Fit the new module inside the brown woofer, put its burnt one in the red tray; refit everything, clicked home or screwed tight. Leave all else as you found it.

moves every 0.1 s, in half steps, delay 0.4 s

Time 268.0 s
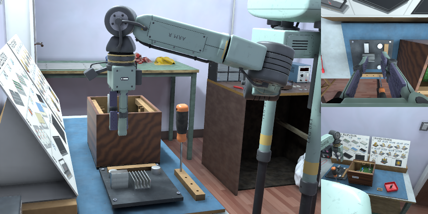C513 R481568472500600500471500596034e569527479

R500520500
hold
hold
hold
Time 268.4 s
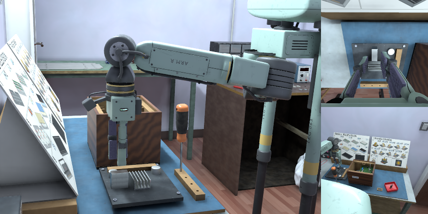C513 R481581467500600500471500596034e570532477

R497518501500500500497
R497538501500500500497
R500546500
R500538500
R500520500
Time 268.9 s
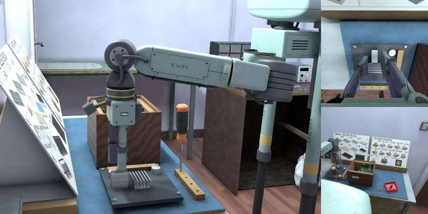C513 R481582467500600500471500596034e570534477

R500506500
hold
hold
R500500500500500500469
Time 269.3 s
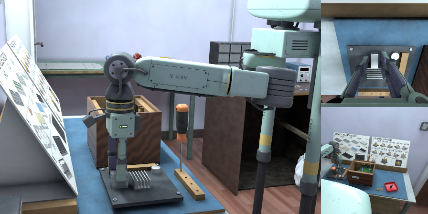C513 R481591467500600500471500596031e571538476

hold
hold
hold
hold
hold
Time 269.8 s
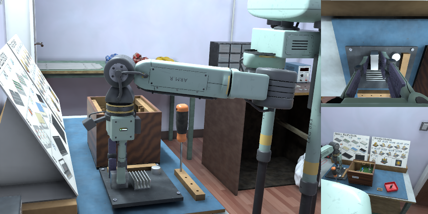C513 R481591467500600500471500596030e571538476

hold
hold
hold
hold
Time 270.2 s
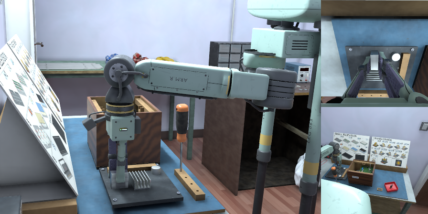C513 R481591467500600500471500596018e571538476

R499478502
R499452502
R500426509
R499408520
